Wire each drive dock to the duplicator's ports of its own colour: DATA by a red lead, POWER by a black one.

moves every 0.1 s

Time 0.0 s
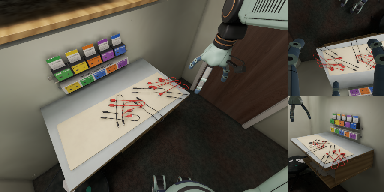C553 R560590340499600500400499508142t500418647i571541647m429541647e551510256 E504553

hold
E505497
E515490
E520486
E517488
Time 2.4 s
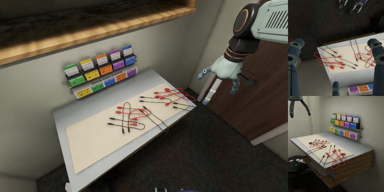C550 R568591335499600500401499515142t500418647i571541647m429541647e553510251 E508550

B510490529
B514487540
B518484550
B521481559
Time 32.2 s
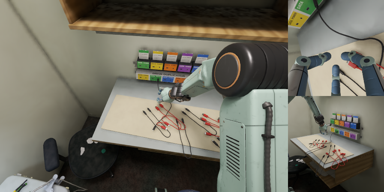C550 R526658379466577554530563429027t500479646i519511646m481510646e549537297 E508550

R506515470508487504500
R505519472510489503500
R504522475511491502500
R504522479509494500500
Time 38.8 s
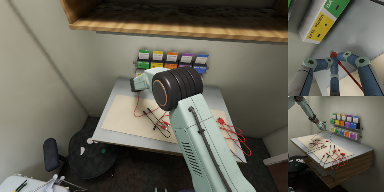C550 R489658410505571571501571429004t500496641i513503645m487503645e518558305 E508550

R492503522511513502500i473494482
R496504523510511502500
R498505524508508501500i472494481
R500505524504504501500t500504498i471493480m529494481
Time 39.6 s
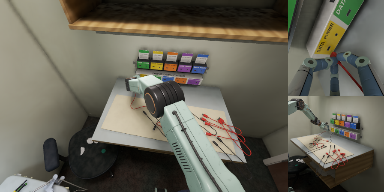C550 R489661425514561578489579440004t500496641i513503645m487503645e513575311 E508550

Ri471494481
Rt500503498
R501500503
R501500505
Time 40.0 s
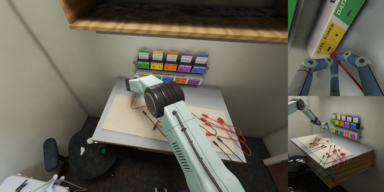C550 R489661425514561578489579440004t500496641i513503645m487503645e513576311 E508550

R501501506499501501500i470493479m530493480
R501501506t500504498i469492478m530493479
R501500505500500500500m531493479
R501500503
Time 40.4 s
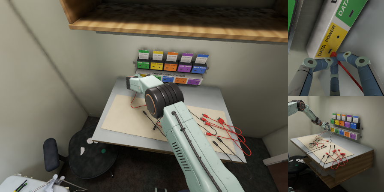C550 R489661428515562577488579439004t500496641i513502645m487503645e513578312 E508550

R500500503m530493480
R500500503i470493479m530494480
R500500503
R501499503t500503498
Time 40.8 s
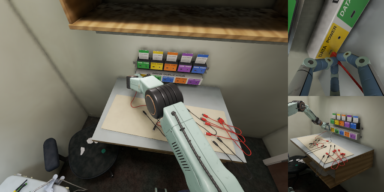C550 R489661429515562577488579439004t500496641i513503645m487503645e513580312 E508550

R501500503t500503499
R501500504m529494481
R501500505
R501500505t500502499i470494480
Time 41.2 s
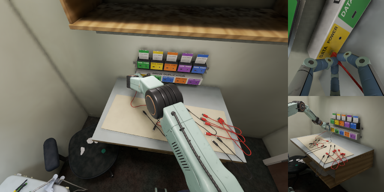C550 R490661430514562577488579439004t500497641i513503645m487504645e513580313 E508550

Rt500501499
Rt500501500i471494481m528494482
Rt500500501
hold
R501501504501500501500
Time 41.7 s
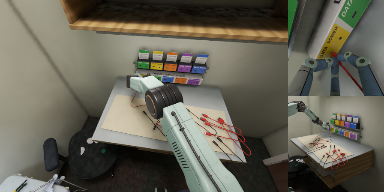C550 R490661430514562577488579439004t500497641i513504645m487504645e513581313 E508550

R502501504503500504500t500499500
R503502504504500506500i472494482m527495483
R503502504504500504500t500498501i473495483m527495484
R502502505503500500500t500499501i472494482m528494483
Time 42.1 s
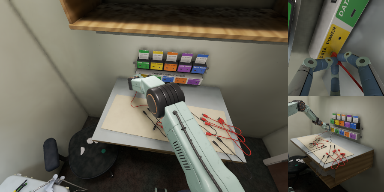C550 R490661430511559580484581443005t500496641i513504645m487505645e515579313 E508550

R501500506499500493500t500501500i469492479m530492480
R500498506494501488500i469493479
R500499506493501490500
R501501506496500497500
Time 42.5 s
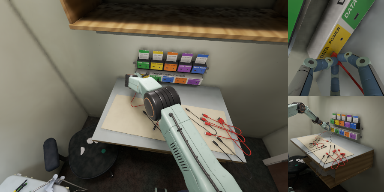C550 R489661431519563576493578437004t500496641i513504645m487504644e512584313 E508550

R503501506503500506500m529493481
R504502506508500510500i470492479
R503502506505500505500m530493481
R502502507500500499500i470492479m530493480
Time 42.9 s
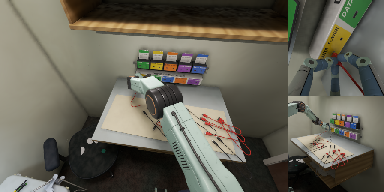C550 R490661431514560579487580442004t500497641i512505644m487505644e514581313 E508550

R502501507498500497500t500501499i469491478m531492479
Rt500509493i473487481m527487481
Rt500510493i472486480m528486480
Rt500510493i470486478m530486478
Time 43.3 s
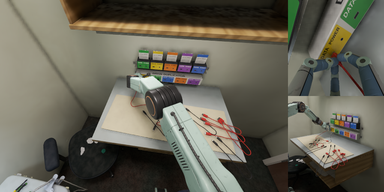C550 R490661431515561578489579440003t500498640i513504644m487504644e513582313 E508550

Rt500511492i468486476m531486476
R502501505500500500500
Ri468486475m532486475
Rt500512492i467486475
Rt500512491i467486474m533486474
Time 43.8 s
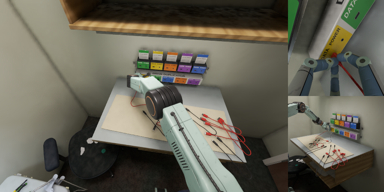C550 R490661432514561578489579440003t500498640i513503644m487504644e514582313 E508550

R501500502
R501500500
R500500498
R500500497i466486473m534486473
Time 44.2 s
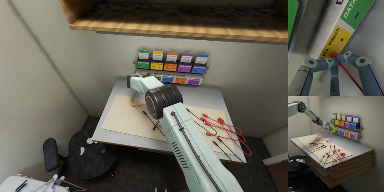C550 R490661431514561578489579440003t500497640i512503644m487503644e514581313 E508550

hold
Rt500513491i466487473m534487474
R500499500
R501499502i466488474m533488474
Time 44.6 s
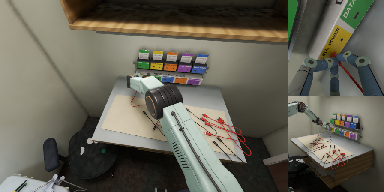C550 R490661431515561578489579440003t500497640i512502644m487503644e514581313 E508550

R501499503t500512492m533488475
Rt500511492i467488474
hold
Rt500510493i468488475m532488476
Rt500500501i484495490m516495490
Rt500500499i510506498m490506498
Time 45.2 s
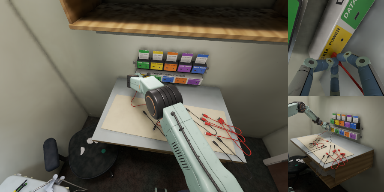C550 R490661431515561578489579440003t500498640i513503644m487503644e514582313 E508550

Rt500500499
Ri510505498m490505498
Ri508504501m492504501
Rt500500501i502501502m498501502
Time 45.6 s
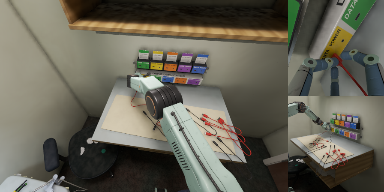C550 R490661431515561578489579440019t500498639i523509642m477509642e514582313 E508550

Ri499499502m501499502
hold
hold
hold
Rm501500500
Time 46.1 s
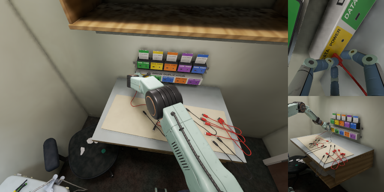C550 R490661431515561578489579440017t500498640i522508644m478509644e514582313 E508550

hold
hold
R499498496t500477508i496502503m504502503
R498495491t500473509
R497490485t500482506
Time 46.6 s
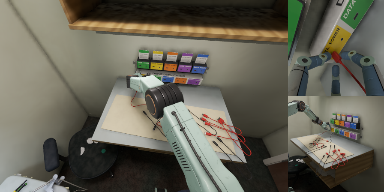C550 R490659429515561578489579440029t500476648i519510647m481511647e513579312 E508550

R497487479t500498500m501500500
R495486469t500504499
R494487461
R493489455
